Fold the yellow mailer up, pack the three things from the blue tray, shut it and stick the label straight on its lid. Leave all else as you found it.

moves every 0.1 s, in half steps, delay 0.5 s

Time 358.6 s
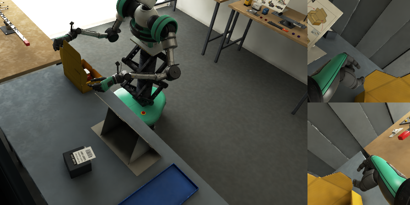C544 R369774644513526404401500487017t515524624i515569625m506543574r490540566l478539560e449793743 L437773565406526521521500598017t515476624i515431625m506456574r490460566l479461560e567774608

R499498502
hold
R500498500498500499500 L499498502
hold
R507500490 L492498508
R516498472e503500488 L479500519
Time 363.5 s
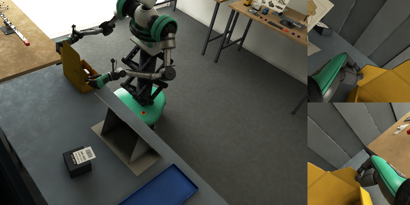C544 R374773633513526404401500487000t514539624i517551625m506544565r490540558l479541552e435785753 L429773571406526521521500598000t515464625i517451625m506456566r490460558l479460553e560779611

R558506512500524500500 L519506563500478500500r499498499
R559506500500528500500 L507508564500474500500e475558592
R556504487500532500500 L494506563499472502500
R552504477500532500500e593546431 L483506560499470502500
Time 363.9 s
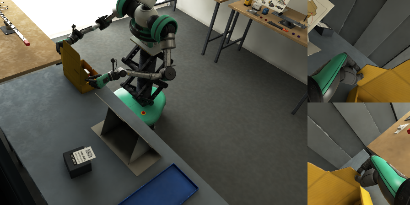C544 R376774635511526404401500489000t514539623i517551625m506544563r490541556l478542551e431780760 L431774573405526518519500598000t515463624i517451625m506456563r490459557l478458551e561782615

R550504470500530500500e572528435 L474506559500470500500e436530592
R547512477498524499500e557518455 L473512556501474498500e454516561
R542522488499516497500 L481524553500484500500e480508531
R535534500501500498500 L496538544500498500500e516504509
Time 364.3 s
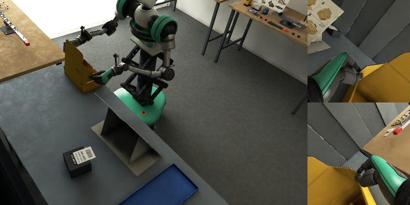C544 R385775637496526403400500504000t515539624i517551625m506545563r490543556l478542551e444790757 L435775582404527504505500600000t516462624i517450625m506455562r490457556l478458551e559791628

R526544509501486498500 L508548532503512499500e544500495
R513550515501474498500t504524491i504481492 L514554519503526499500
R504550515501466498500 L516554509503536499500i505525489
R501554513501470498500 L514556504503534497500
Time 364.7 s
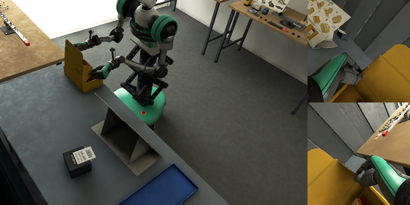C544 R393776633476525406403499525000t516537624i517551625m506545563r490543556l478542551e460797745 L432775591405526483482501598000t517463625i516448626m506455562r490457556l478458551e549797645

R499556508501478498500 L508560501503524497500
R501546503 L503548503
L500528504503508499500
L498522504
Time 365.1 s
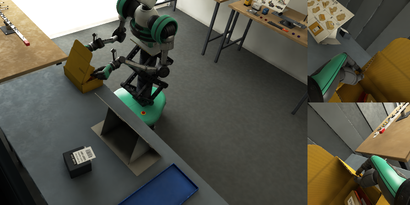C544 R398784636482525405402499518000t514534625i516552626m506545563r490543556l478542551e461796755 L435784596404525487487501599000t516465625i516446626m506455562r490457556l478458551e559796644

R499518497t508527490i504482492
Rt507525491i503484493
Rt503511497i501493497
Rt499500500i500501500
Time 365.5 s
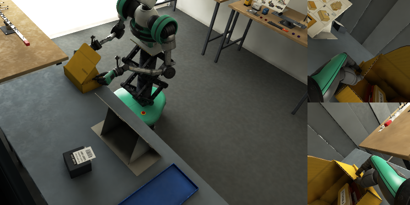C544 R398791638493523403400499507001t513533625i517551626m506545563r490543556l478542551e460795760 L437791596403525499499502600000t514466625i517447626m506455562r490457556l478458551e564795642

Rt499499500
Rt500499500i499502500 Lt506473489i504523489
Rt500499499i499503500
Rt501497499i499505500
Rt501493499i497514500m500498503r500498504l500498504
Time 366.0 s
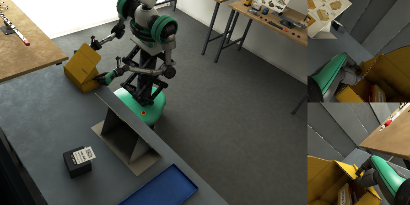C544 R398791638493523403400499506001t513532625i517551625m506545563r490543556l478542551e460795760 L437791596403524500500502600000t514466625i517447626m506455562r490457556l478458551e565795641

Rt502493499i497519499m500499504l500499503
Rt501498500i496520500m500500505r500498507l501498505
R496516500505500498500t501502500i496519501m500500504r500500504l500500503
Ri496519502m500498505r500500502l500500503
